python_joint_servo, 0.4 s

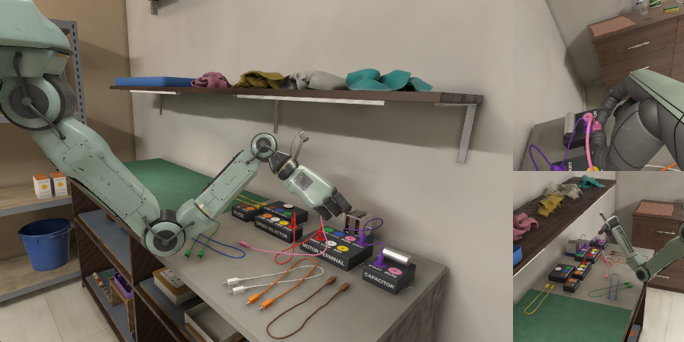R joints 25 31 105 -31 -90 92, 663 -389 174, 70 -23 -67, -39 -92 -9, 0, tips 21 43 128, 26 68 131, 8 54 76, -13 52 67. Torso joints 501. Base. Camera -25 -810 468, 65 72 -25, 75 -66 3
arm.servo_j([0.444, 0.540, 1.836, -0.548, -1.573, 1.614])
arm.gripper.move(0.000)
arm.move_thumb(0.021, 0.043, 0.128)
arm.move_index(0.026, 0.068, 0.131)
arm.move_middle(0.008, 0.054, 0.076)
arm.move_ring(-0.013, 0.052, 0.067)
torso.move(0.501)
base.move(0.000, 0.000, 0.000)

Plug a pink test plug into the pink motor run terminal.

arm.servo_j([0.390, 0.723, 1.440, -0.482, -1.565, 1.788])
arm.move_thumb(0.024, 0.057, 0.121)
arm.move_index(0.027, 0.055, 0.122)
arm.move_middle(0.008, 0.053, 0.076)
arm.move_ring(-0.013, 0.052, 0.068)
